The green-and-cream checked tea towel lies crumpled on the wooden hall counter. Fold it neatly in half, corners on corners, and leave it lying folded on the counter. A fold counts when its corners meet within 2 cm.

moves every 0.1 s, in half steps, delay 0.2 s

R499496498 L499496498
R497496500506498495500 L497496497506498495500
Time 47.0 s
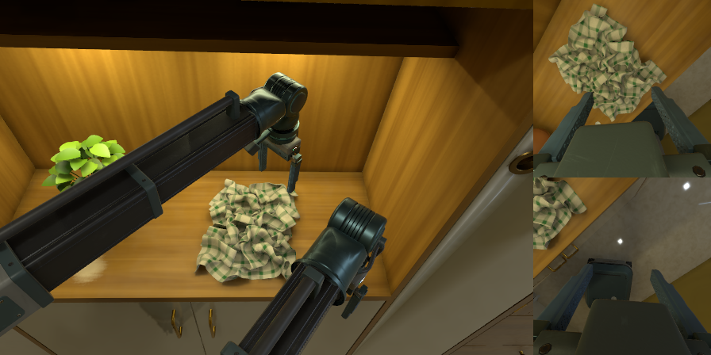C551 R535672319500600500572500430080e520609298 L514672390500600500571500430080e496609371

R498494501515498484496 L492494494515496484497
R495490504522496479500 L484490487522492479500
R495486510525492476494 L474484482526488478497
R496482517524488479500 L471482478524484479500
R494480521523486481495 L465480475523480481496
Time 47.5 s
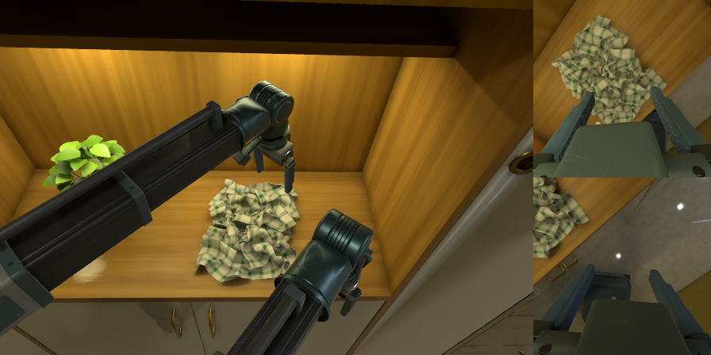C551 R535671320512598514574500433072e513609291 L512671388512598514575500434074e486609361

R492478525523484483500 L461478473523476483500
R494476526523482483495 L456476470523474483495
R494474526522480486500 L451474468522472486500
R492474528521480487494 L450474466521472487496
R493474529521480490500 L452474465519470489500
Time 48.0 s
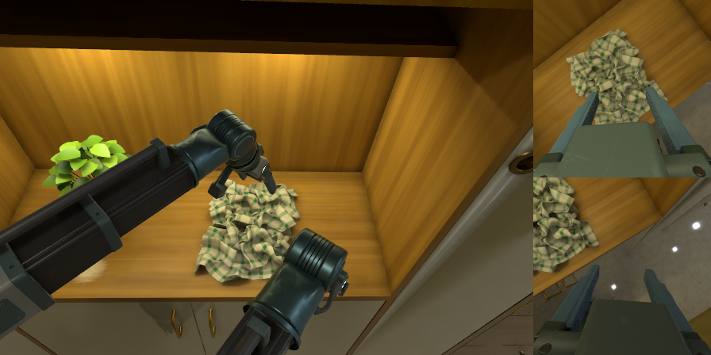C551 R533666327523590536584501445062e505609283 L501666381521590537587499451065e469609340

R492474531521480490495 L449474465519470492495
R492472531519480492500 L446472465520470493500
R489472530519478492494 L445472463519468494496
R490472532519478494500 L445472463519468494500
R490472532519478497494 L446472462517468496495
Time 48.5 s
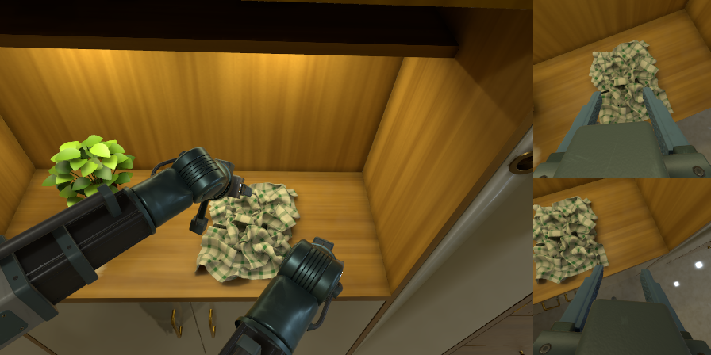C551 R531660335522581555592501462045e504609280 L488660372515581557597498477052e459609319

R492472533519476497500 L443472462517468496500
R492470533519476497494 L443472462517466496495
R492470533517476499500 L443472462517466499500
R490470532517476499495 L443472462517466501496
R490472532516478500500 L445472463516468500500
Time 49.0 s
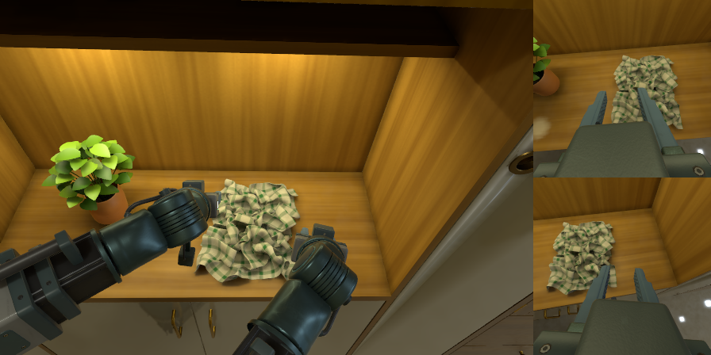C551 R529653344510570571598504482033e508609280 L474653362498570571600496506042e453609303

R491474529514480501500 L450474466514472501500
R493480519510486499500 L464480476511480501500
L482490489
hold
R499496498501500502500
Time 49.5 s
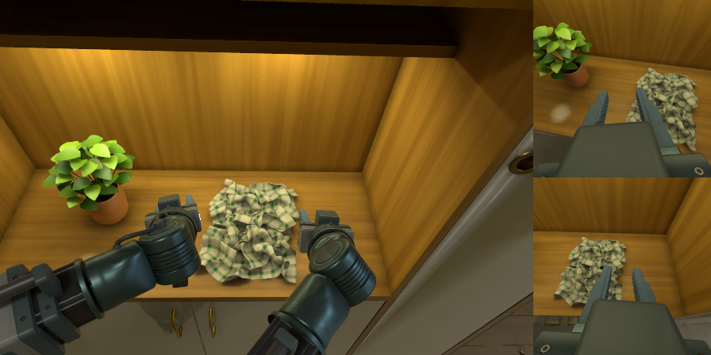C551 R528648351500562578600504497028e513609282 L464648355483562576597495526038e452609295

hold
hold
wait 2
R496498498 L497498497
hold
L497498497
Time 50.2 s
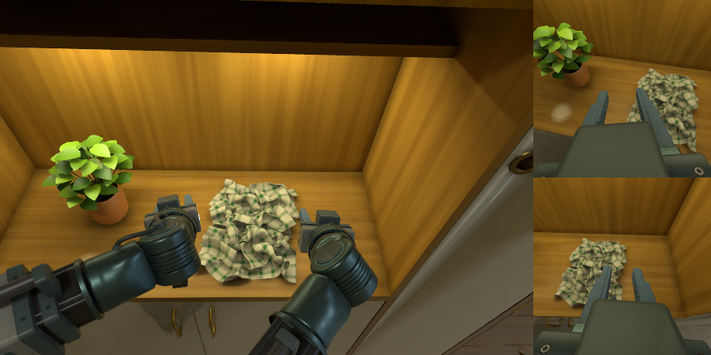C551 R528648351499562578600505497028e513609281 L463648355483562576597495526038e452609295

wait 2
R497498497
R497502497 L499502498
R499510498e500512500 L499510498e501512502
R499520498e501522502 L499520498e501522502
R499528498e500530500 L499528498e501530502
R499536498e500538500 L497536497e501538502
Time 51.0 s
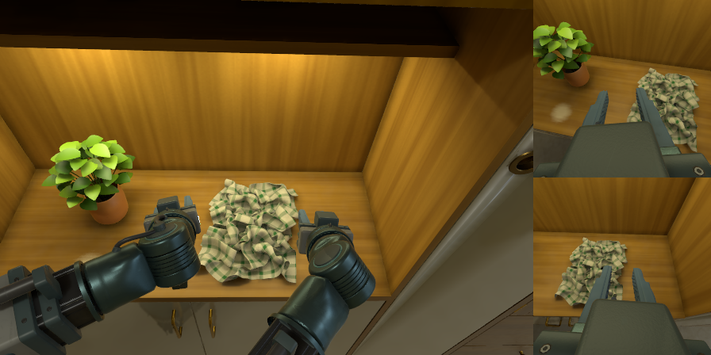C551 R528651350499562578600505497028e513612281 L463651355483562576597495526038e452612295

R499542498e501542502 L497544497e501542502
R499550498e500546503 L499550498e501546504
R499556498e501546507 L499558498e501546507
R497554500e500546506 L499556498e501546504
R496552498e500546503 L497552500e501546504
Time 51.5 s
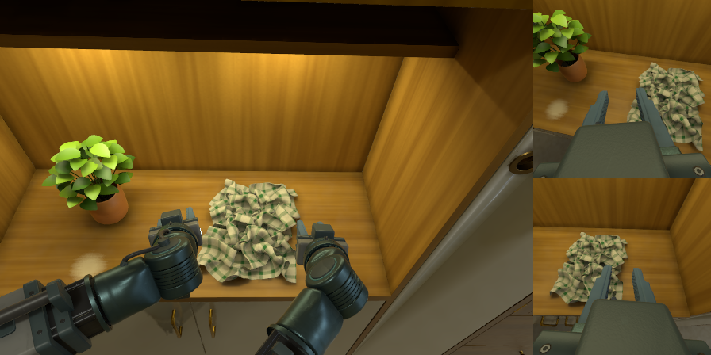C551 R528661350499563578600505497028e513623282 L463661355483563576597495526038e452623295

R497552497e501546502 L499552498e501546502
R500550497e501546502 L499550498e501546502
R499550498e501546502 L499548498e501546502
R499548498e501546502 L499548498e501546502
R499550498e501546502 L499550498e501546502
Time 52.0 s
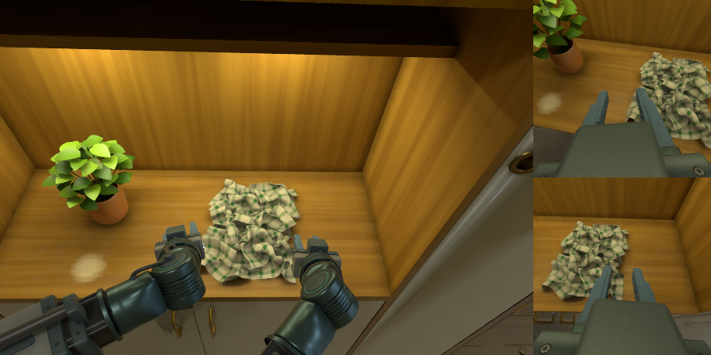C551 R528674350499564577600505497028e513635282 L463674355483564575597495526038e452635295

R499550498e501546502 L499550498e501546502
R499550498e501546502 L499550498e501546502
R499550498e501546502 L497550497e501546502
R499550498e501546502 L497550497e501546502
R499550498e501546502 L499550498e501546502
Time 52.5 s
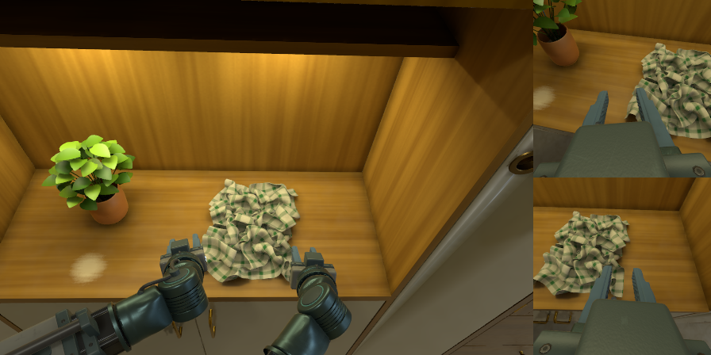C551 R528687350499564577600505497028e513648282 L463687355483564575597495526038e452648295

R499548498e500546500 L499550498e503546503
R499548498e500546500 L499548498e501546502
R499550498e501546502 L499550498e501546502
R499552498e500546503 L499552498e503546503
R499550498e500546503 L499552498e503546503
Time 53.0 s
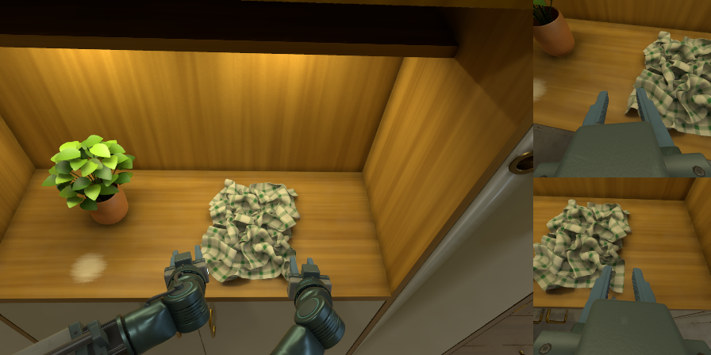C551 R528699350499563577600505497028e513660282 L463699355483564575597495526038e452660295

R499548498e500546500 L499550498e501546502
R499548498e500546500 L499548498e501546502
R499550498e501546502 L499550498e501546502
R499548498e500546500 L499548498e501546502
R499546498e500546500 L499546498e501546502
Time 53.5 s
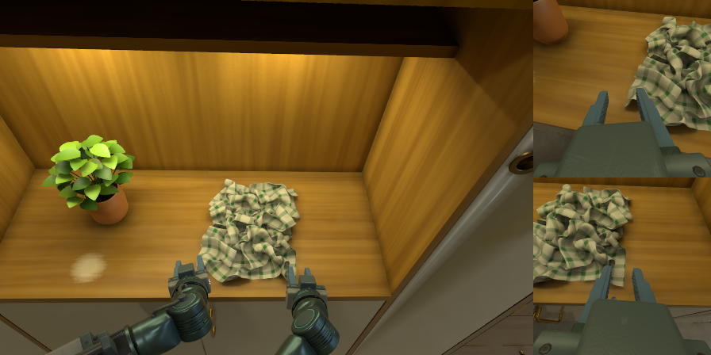C551 R528712350499563577600505497028e513673282 L463712355483564575597495526038e452673295

R499540498e500546497 L499540498e502546499
R499532498e499540496 L499532498e502540499
R499520498e500526497 L499522498e502526499
R499510498e500512500 L499510498e501512502
hold
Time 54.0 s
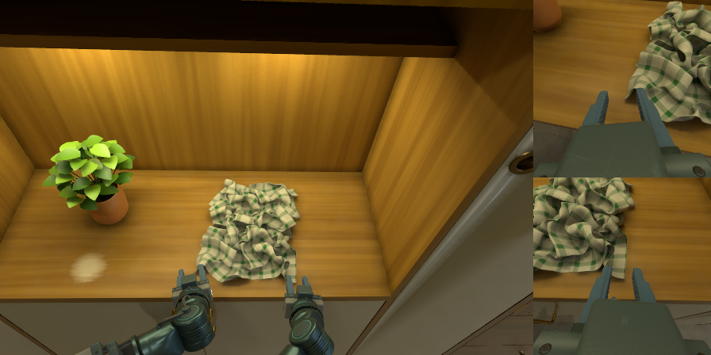C551 R528722350499562578600505497028e513684281 L463722355483562576597495526038e452684295

hold
hold
hold
R498506513494500500500 L501498517500506500500
R498514525489500499500 L505500533498512501500
R498520538486500499500 L505506540496518501500
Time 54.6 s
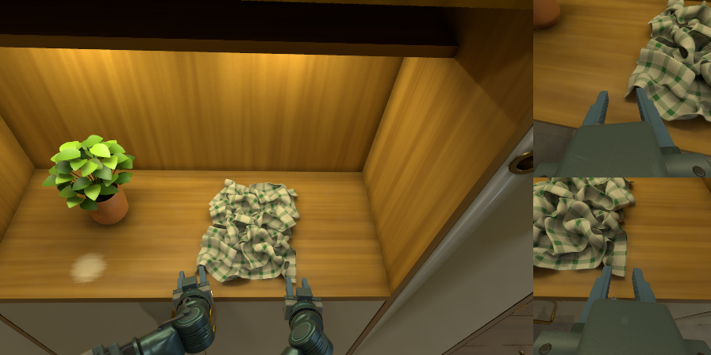C551 R528724350499562578600505497028e513684282 L463723355483562577597495525038e451684296

R500522537484500500500 L504510536492522499500
R498520528484500500500 L501518523487520498500
R499516517487500500500 L499526511482516497500
R498514507487500500500 L500528503480512498500
R498514501487500500500 L500526500482508500500
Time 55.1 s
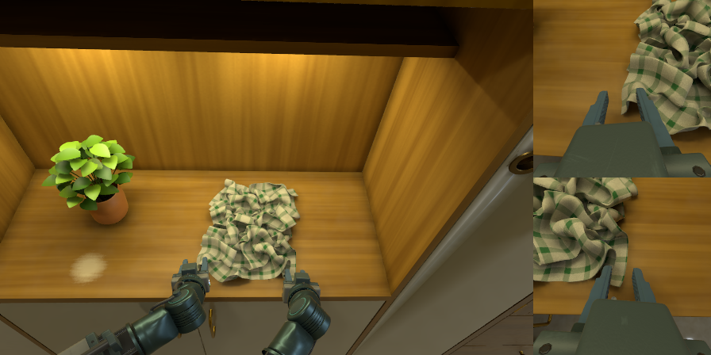C551 R527729359500572570600504497028e514684295 L465727364495568573599496510038e446684304

R499514498487500500500 L499524498482504500500
R499514498489500499500 L499520498483502499500
R500508500492500499500 L497512497489500499500
hold
hold
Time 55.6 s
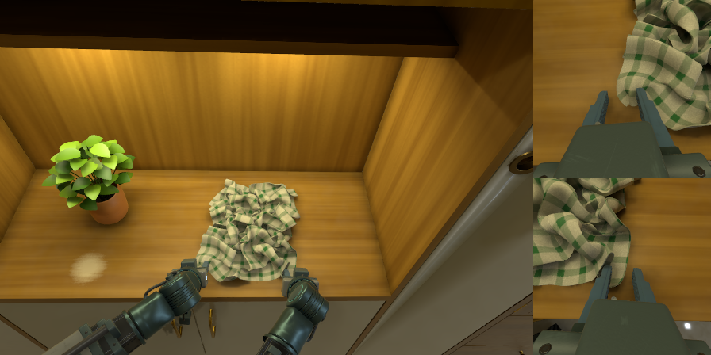C551 R527733360499578562600504496028e514684300 L465733364500578562600496505038e445684309

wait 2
R500504500497500500492 L499504498498498501488
R500502500497500500482 L499502498498498501475
R500502500498502501500 L499502498497496500500
R500502500497502503472 L499502498499496498465
R501502502498504501500 L497502500499496498500
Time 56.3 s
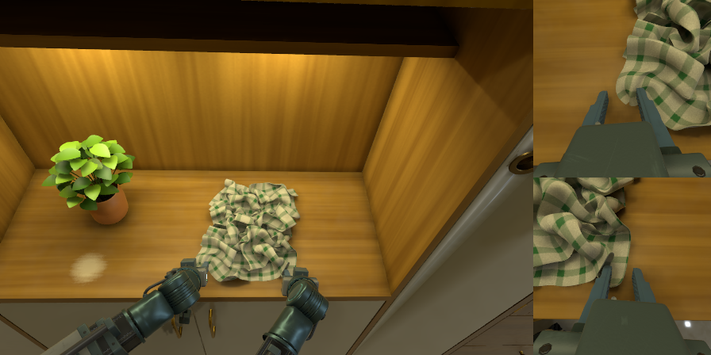C551 R527733360499578563600505495016e514684299 L465733364500578562600495505021e445684309

R500502500497504503500 L496502501499494498500
R501502502498504504500
hold
R500502500500502500500 L498500501500498500500
R500500500 L498498501
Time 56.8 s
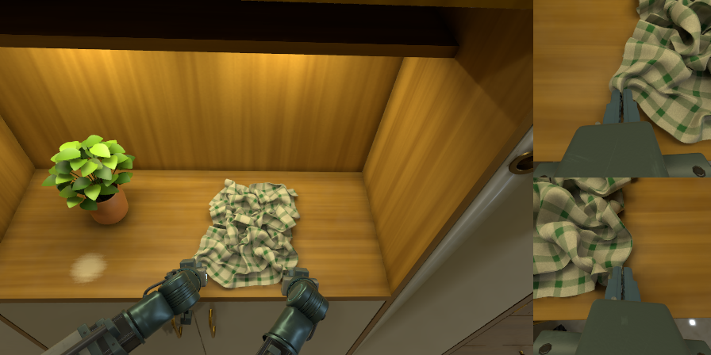C551 R527733360499578563599508492002e515684299 L465733364500578563599493508003e445684309

R500490503506494495500 L497490503507502505500
R500478503515488490500 L498478504513506510500
R503466503522488489500 L500466503522504510500
R510458502525490489500 L499458498526500509500
R535458507523494493500 L500458497524496506500
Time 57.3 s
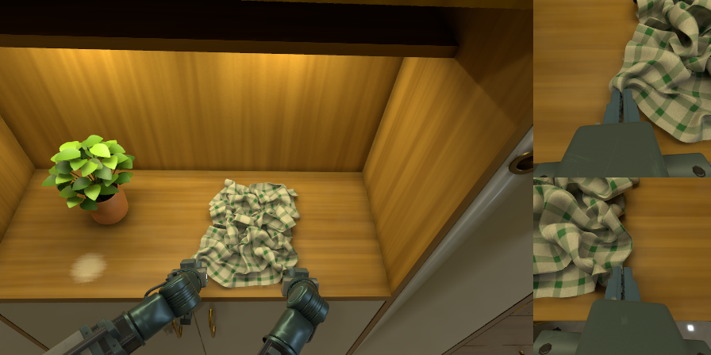C551 R527731360499574568600504497002e514684296 L465731365498574568600497506003e446684306

R559462510521498497500 L499462496521492503500
R577472510516500500500 L500472494515492503500
R579482509510500499500 L501482492510494502500
R569490507 L501490492
R552492506 L499494493502498499500
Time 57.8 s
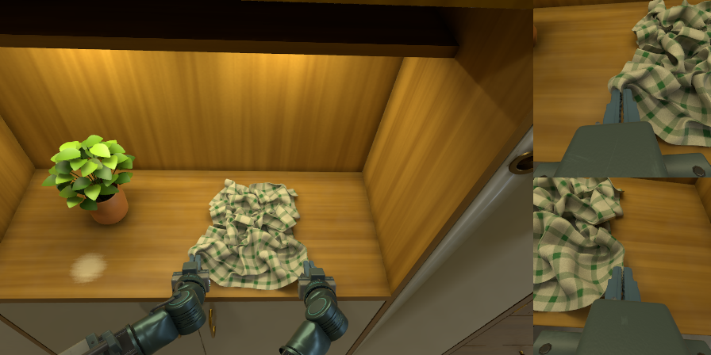C551 R543722363499560580600500501002e527684293 L465722364491560579599500511003e449684300

R528494502
R510496499500500500500 L499498496
hold
L499498498
hold
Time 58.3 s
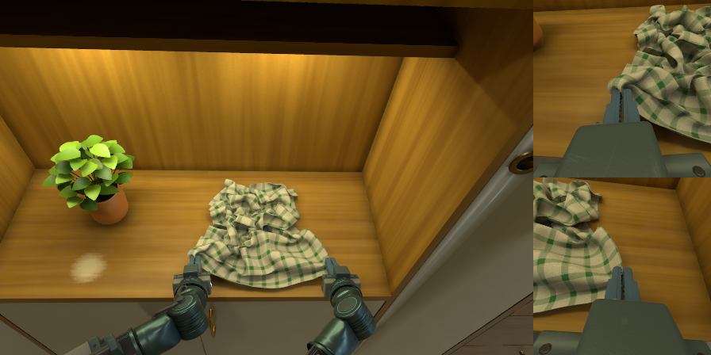C551 R550722364499560580600500501002e534684294 L465722363491560580599500512003e449684299

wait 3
R499494498 L499494498
R499486498e499492498 L499488498e502492499
R499478498e500482500 L499478498e500482500
R499468498e500470500 L499468498e500470500
R499460498e500464500 L499462498e500464500
R499452498e499458498 L499454498e502458499
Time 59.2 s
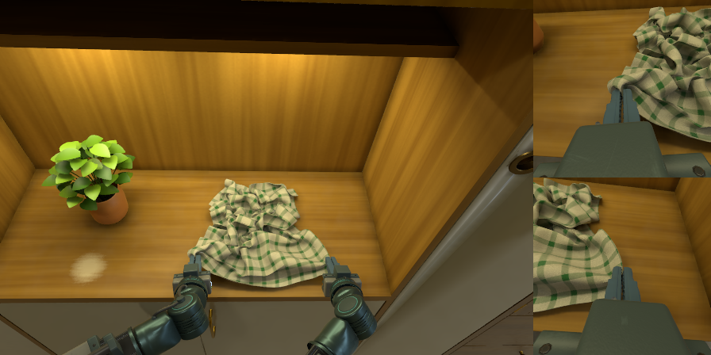C551 R550719364499560580600500501002e534681294 L465719363491560580599500512003e449681299

R499446498e499454496 L499446498e500454497
R497438497e498454494 L499438498e500454494
R499438498e498454494 L499438498e500454494
R499440498e499454496 L497442500e500454497
R497444500e500454500 L497446500e500454500
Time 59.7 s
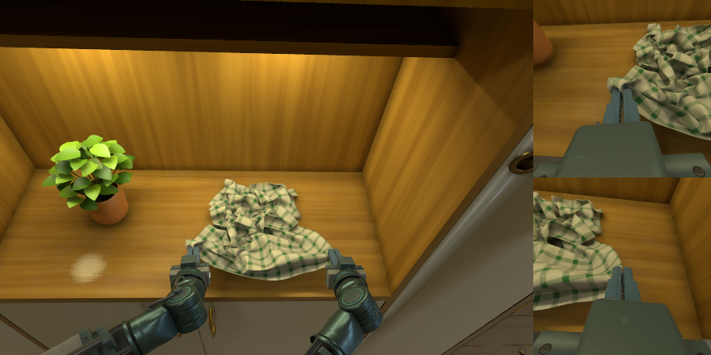C551 R550707364499559581600500501002e534669294 L465707363491559581599500512003e449669298

R497444500e499454498 L497444497e502454499
R499444498e499454498 L497444497e502454499
R499444498e499454498 L499446498e502454499
R497444497e499454498 L499446498e501454502
R497444497e499454498 L499446498e500454500
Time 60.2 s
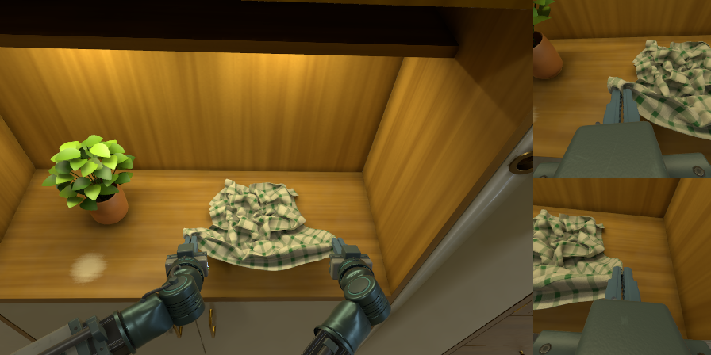C551 R550694364499558581600500501002e534656294 L465694363491558581599500511003e449656298

R499444498e499454498 L497444500e500454500
R499444498e500454500 L497444500e500454500
R497444500e500454500 L499444498e502454499
R499444498e499454498 L499446498e502454499
R499444498e500454500 L499446498e502454499
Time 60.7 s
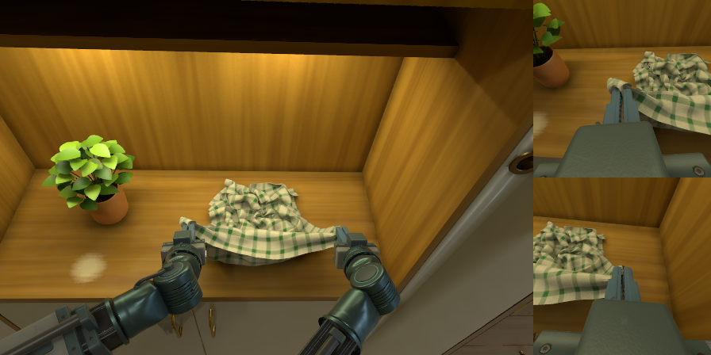C551 R550680364499558581600500501002e534644294 L465680363491558581599500512003e449644298

R499446498e500454500 L497446497e500454500
R497444497e499454498 L497444497e502454499
R497446497e499454498 L499446498e500454500
R499446498e500454500 L499446498e501454502
R497444500e500454500 L499444498e502454499
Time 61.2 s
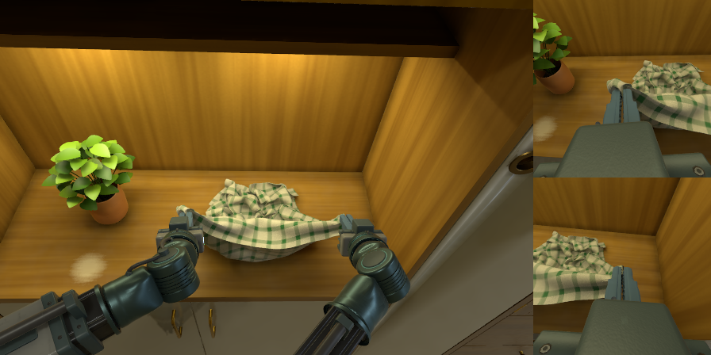C551 R550668364499558581600500501002e534631294 L465668363491558581599500511003e449631298

R497442500e499454498 L496444498e502454499
R497444497e499454498 L497446497e500454500
R499446498e500454500 L499446498e500454500
R499448498e500454500 L499448498e501454502
R499452498e500454503 L497454500e500454503
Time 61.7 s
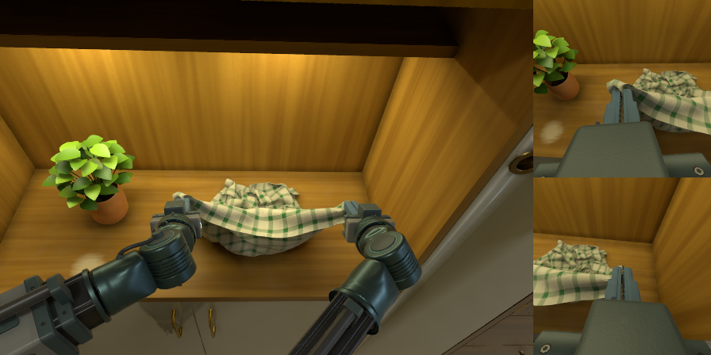C551 R550657364499558581600500501002e534619294 L465657363491558581599500511003e449619298

R497462497e500460503 L497462497e501460504
R497472497e500472503 L499472498e501472502
R499484498e500486500 L499484498e501486502
R499492498
hold
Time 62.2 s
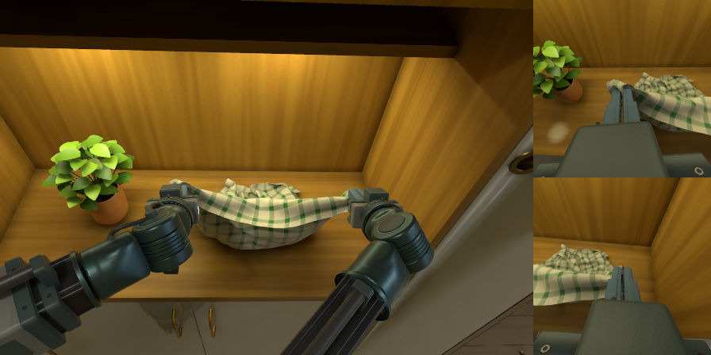C551 R550648364499560580600500501002e534610294 L465647363491560580599500511003e449610299

L497498497
hold
hold
hold
hold
hold
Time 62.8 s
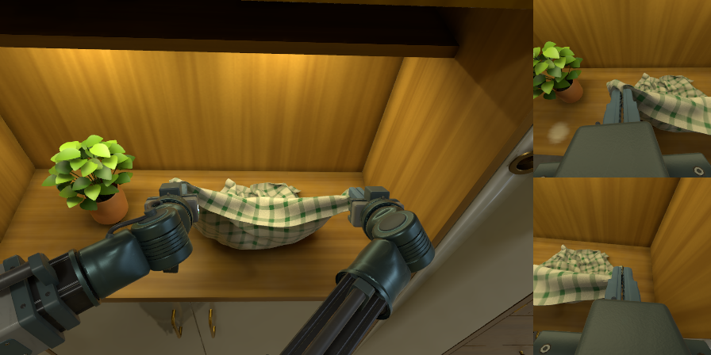C551 R550647364499560580600500501002e534610294 L465647363491560580599500511003e449610299

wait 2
R499476490513500500500 L497476490513494502500
R500452482526498499500 L496452480525486505500
R502434472534498500500 L495434473534484505500
R504426471537498500500 L495426473536486506500
R501420470538498502500 L494422471538486507500
R501416467540498500500 L494418468538488510500
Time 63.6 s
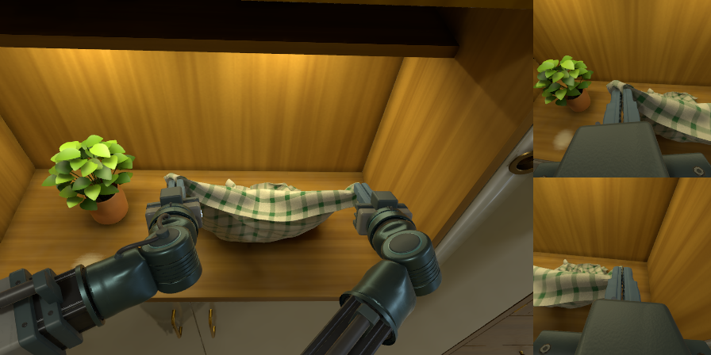C551 R551636359498542591600500502002e534610284 L465636358481542589598500521003e453610291

R503414466540498500500 L495414467539490512500
R503412466541498502500 L494412465539492512500
R500410466541498502500 L494410465539492512500
R501408465541500502500 L493410464539492512500
R501408465543500500500 L493410464539492512500
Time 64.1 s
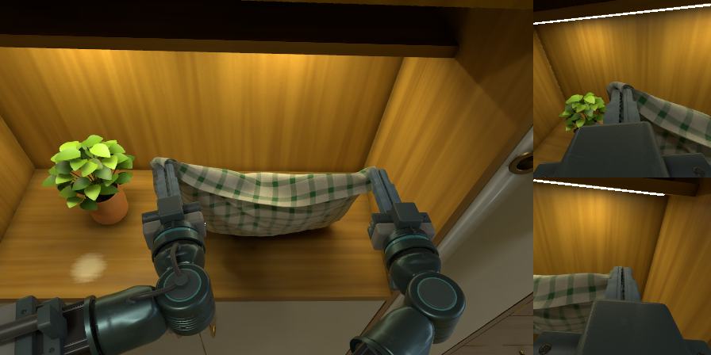C551 R552615351496508600600500504002e535610272 L464615350471508595596500529003e458610282

R501408465543500500500 L494410465537490513500
R500408466541500502500 L494412465539490514500
R501410465541500502500 L494412465539492514500
R500412463543500500500 L494414465539492514500
R499414464543500500500 L494416465537494516500
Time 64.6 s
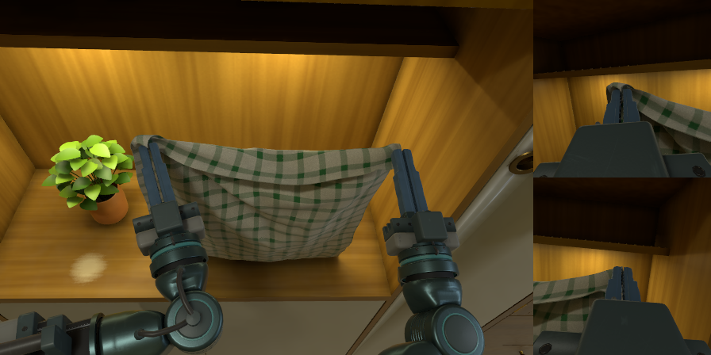C551 R553593342497473596600500503002e535610266 L463593341465473590593500536003e460610278

R500420469538500502500 L495424467533494514500
R499432474533500501500 L495434473529496512500
R499456483521500500500 L496458483519498507500
hold
hold
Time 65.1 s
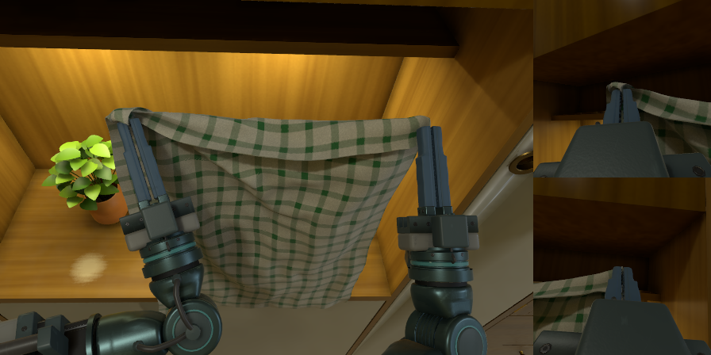C551 R554576335497445584600500503002e535610266 L462576334466446577592500540003e459610278

hold
hold
L497498500
L496498501
hold
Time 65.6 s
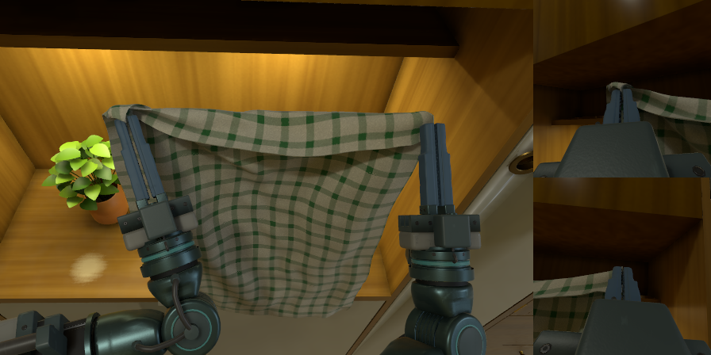C551 R554576335497445584600500503002e536610267 L462576334466446577592500540003e459610278

hold
hold
hold
hold
hold
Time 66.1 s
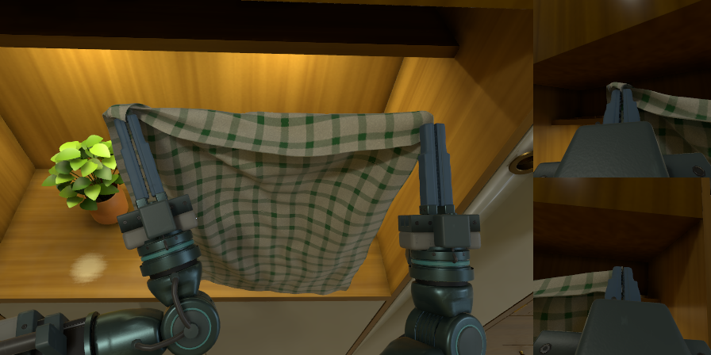C551 R554576335497445584600500503002e536610267 L462576334466446577592500540003e459610279

hold
hold
hold
hold
hold
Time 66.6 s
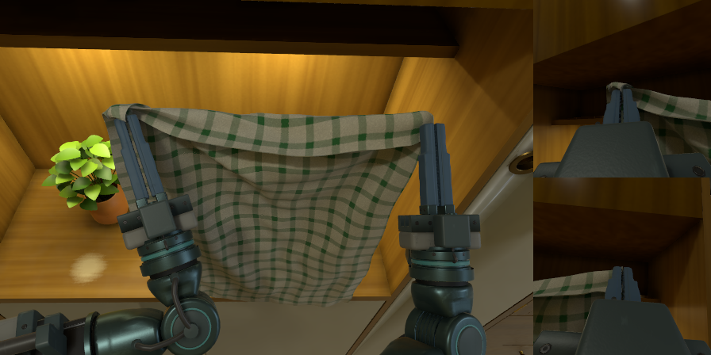C551 R554576335497445584600500503002e536610267 L462576334466446577592500540003e459610279

hold
hold
hold
hold
hold
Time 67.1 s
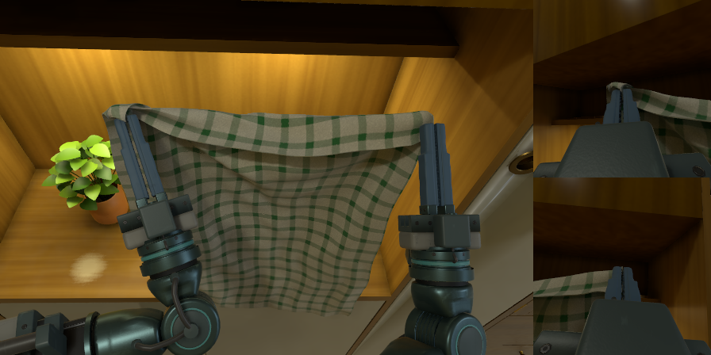C551 R554576335497445584600500503002e536610267 L462576334466446577592500540003e459610279

hold
hold
hold
hold
hold
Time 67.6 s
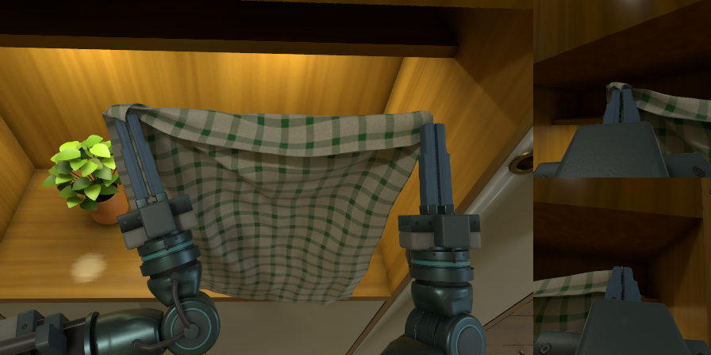C551 R554576335497445584600500503002e536610267 L462576334466446577592500540003e459610279

hold
hold
hold
hold
hold
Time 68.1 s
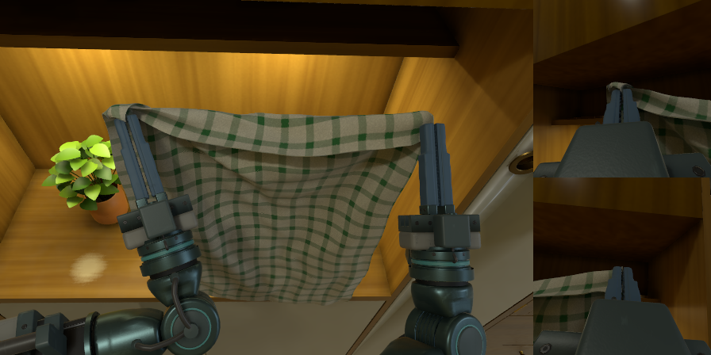C551 R554576335497445584600500503002e536610267 L462576334466446577592500540003e459610279

hold
hold
hold
hold
hold
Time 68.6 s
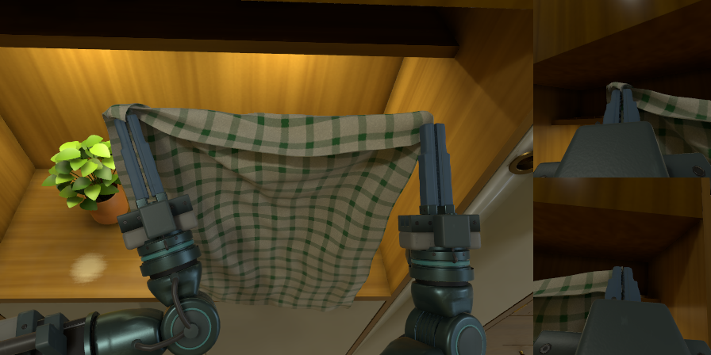C551 R554576335497445584600500503002e536610267 L462576334466446577592500540003e459610279

hold
hold
hold
hold
hold
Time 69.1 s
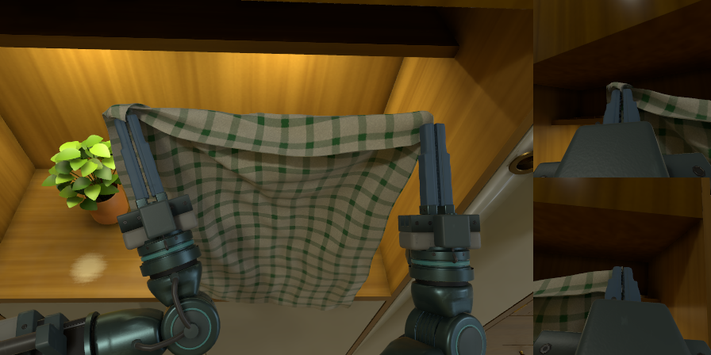C551 R554576335497445584600500503002e536610267 L462576334466446577592500540003e459610279

hold
hold
hold
hold
hold
